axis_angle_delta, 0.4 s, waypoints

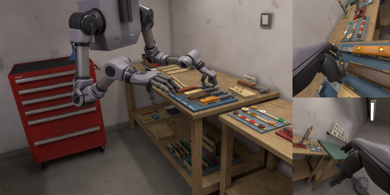R 493 -250 276, 53 18 -83, 82 13 56, 96, tips 15 -12 123, 26 105 124, 5 106 125, -16 106 122, -40 102 103. L 381 407 76, 1 0 -100, -96 -28 -1, 2, tips 15 -34 108, 22 -56 109, 5 -45 63, -12 -43 56, -28 -40 51. Base. Camera 987 -949 606, -60 71 -36, 78 61 -8

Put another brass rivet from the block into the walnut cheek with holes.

right position: 0.1 0.0 0.0; rotation: -0.23 0.97 -0.06 0.4
left position: -1.1 -1.1 -0.7; rotation: -0.79 0.60 -0.12 0.6; gripper: 0.0; thumb: 0.2 -0.5 -0.2; index: 0.0 0.5 -0.2; middle: 0.0 0.0 0.0; ring: 0.0 0.1 0.1; little: 0.0 0.0 0.0
base: 0.0 0.0 0.0
